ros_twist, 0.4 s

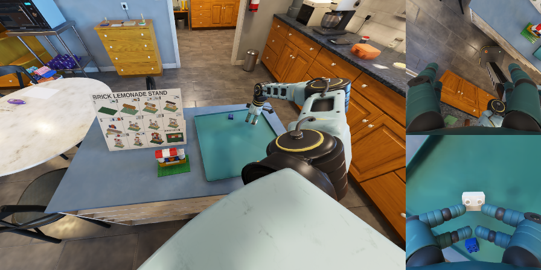R 343 -648 43, 0 0 -100, -35 94 0, 20, tips 19 -17 109, 19 18 110, -19 10 105, -19 -10 104. L 354 352 565, 0 0 -100, 0 -100 0, 112, tips 19 66 131, 19 -66 131, -19 -66 131, -19 66 131. Base. Head -41 52. Camera 108 -51 645, 46 -40 -79, -66 -75 0

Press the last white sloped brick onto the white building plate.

right_twist: {linear: {x: 0.073, y: 0.233, z: 0.079}, angular: {x: 0.02, y: 0.00, z: 1.13}}
right_gripper: {position: 0.005}
right_thumb: {thumb_x: 0.000, thumb_y: 0.000, thumb_z: 0.000}
right_index: {index_x: 0.000, index_y: 0.000, index_z: 0.000}
right_middle: {middle_x: 0.000, middle_y: 0.000, middle_z: 0.000}
right_ring: {ring_x: 0.000, ring_y: 0.000, ring_z: 0.000}
left_twist: {linear: {x: 0.001, y: 0.001, z: 0.000}, angular: {x: 0.00, y: 0.00, z: 0.00}}
left_gripper: {position: 0.112}
left_thumb: {thumb_x: 0.000, thumb_y: 0.000, thumb_z: 0.000}
left_index: {index_x: 0.000, index_y: 0.000, index_z: 0.000}
left_middle: {middle_x: 0.000, middle_y: 0.000, middle_z: 0.000}
left_ring: {ring_x: 0.000, ring_y: 0.000, ring_z: 0.000}
cmd_vel: {linear: {x: 0.000, y: 0.000}, angular: {z: 0.000}}
head: {pan: 0.00, tilt: 0.00}
